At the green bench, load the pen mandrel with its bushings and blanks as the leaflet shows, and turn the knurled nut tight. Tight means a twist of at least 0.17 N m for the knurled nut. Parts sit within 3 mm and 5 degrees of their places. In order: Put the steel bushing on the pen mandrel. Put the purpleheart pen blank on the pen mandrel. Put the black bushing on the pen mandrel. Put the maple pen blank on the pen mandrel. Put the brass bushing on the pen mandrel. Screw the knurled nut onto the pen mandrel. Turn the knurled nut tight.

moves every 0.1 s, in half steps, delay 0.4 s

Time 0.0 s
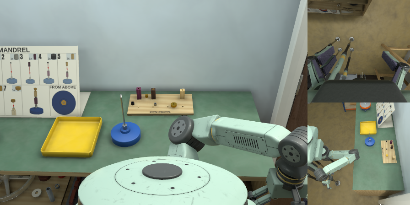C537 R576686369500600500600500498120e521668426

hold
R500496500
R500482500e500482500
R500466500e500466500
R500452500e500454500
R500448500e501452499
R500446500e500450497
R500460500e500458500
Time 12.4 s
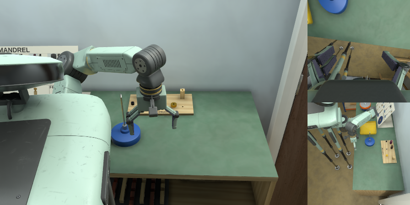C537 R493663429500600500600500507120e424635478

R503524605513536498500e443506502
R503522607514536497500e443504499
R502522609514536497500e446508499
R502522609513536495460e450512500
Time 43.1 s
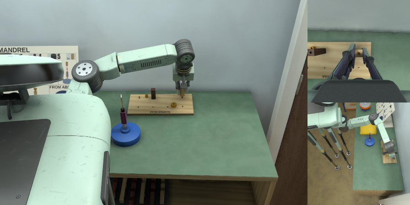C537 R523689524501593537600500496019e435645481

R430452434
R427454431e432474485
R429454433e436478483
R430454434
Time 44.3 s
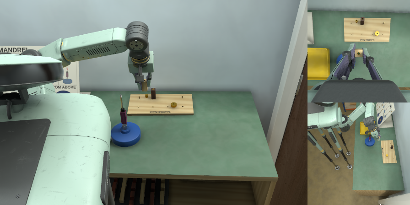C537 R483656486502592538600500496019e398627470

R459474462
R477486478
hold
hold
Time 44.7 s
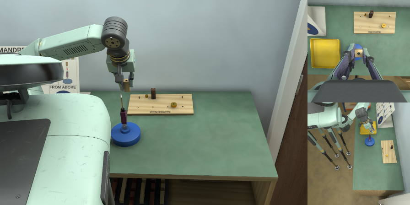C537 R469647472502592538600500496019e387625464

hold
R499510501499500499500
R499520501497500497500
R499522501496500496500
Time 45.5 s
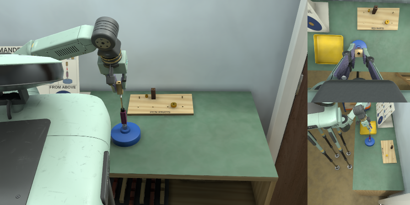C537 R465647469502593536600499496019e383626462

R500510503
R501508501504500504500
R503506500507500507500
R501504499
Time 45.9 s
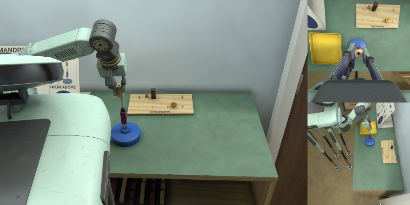C537 R465650469505594533600496496019e381630464

hold
hold
hold
R503544500503500503500
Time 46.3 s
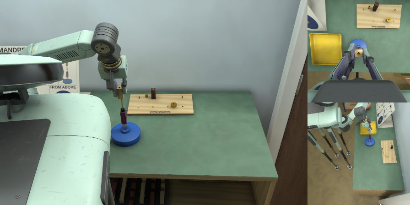C537 R465652469503594535600498496019e381629464

R503580500504500504500
R500568500
R500530500501500499512
hold
hold
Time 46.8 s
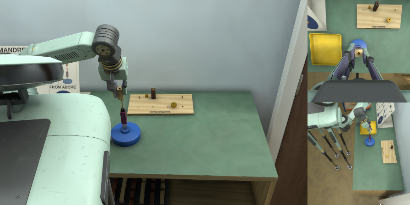C537 R465655468502593536600499496019e381630464

hold
hold
hold
R501490537497496500500
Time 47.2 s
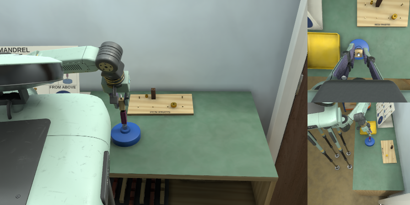C537 R465664468501593538600500496026e380632465

R501482572494492500500
R493490595490482499500
R484506595487476499490
R483530591486472500500
R491548582486470498500
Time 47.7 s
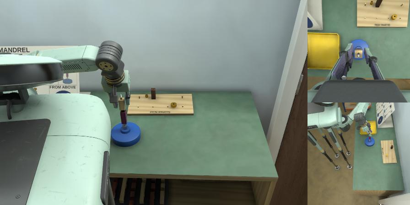C537 R465663471501593537600500497031e380633465

R514554582486468498500
R536548581487470496500
R553542583487470496500
R556538580489470495500e572524540
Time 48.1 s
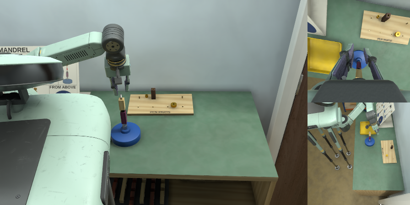C537 R463664490497596528599500512026e380636467

R556538580487470493500
R556542578488472492500
R553550572488472492500
R547556564491472492500
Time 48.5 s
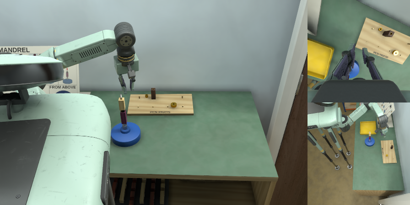C537 R469675507494599516594500534021e389640474

R532556544493478493500
R515548519497486494500
R504530507498492496500
hold
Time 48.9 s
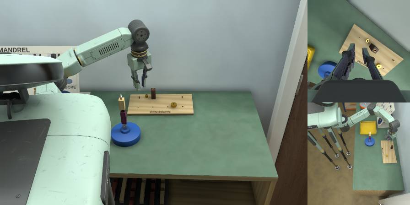C537 R480683523496600504585501553021e404646481

hold
hold
R500518500
R500532500
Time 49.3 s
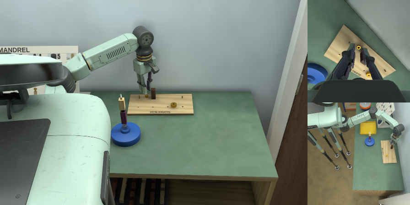C537 R484693529500600500578500563021e409652484

R500534500
R500520500
R500510500
R500504500
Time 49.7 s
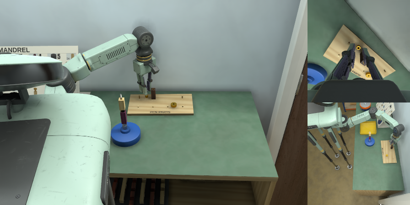C537 R484694529500600500578500563021e408653484

hold
hold
R500500500500500500480
hold
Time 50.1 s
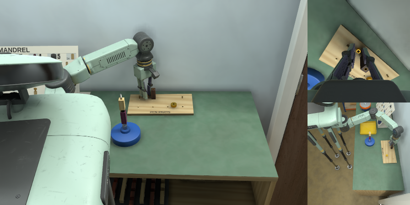C537 R484699529500600500578500563021e408655485

hold
hold
hold
hold
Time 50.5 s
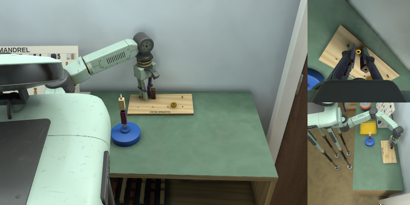C537 R484700529500600500578500563018e407655485

hold
hold
R500482497500496500500
R498462496500492500500
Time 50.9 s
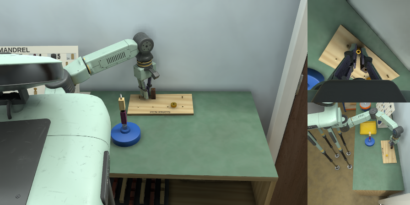C537 R484700529500600500578500563011e407655485

R495440482500486500500
R489432465500478500500
R483428445500472500500
R478430430499470501500
R477436423499468501500
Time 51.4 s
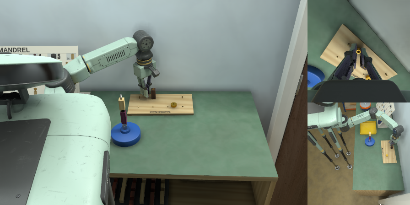C537 R484694529500600500575500566011e407652484

R475442419499468501500
R472444416497468500500
R473444414497468500500
R475442419497468500500
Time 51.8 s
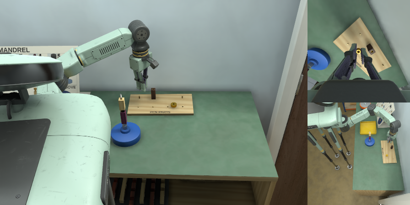C537 R481681518500600501563499578011e402645480

R475436421499468501500
R474430426499468501500
R474428426497468500500e481468468
R475440424497468500500e481484479
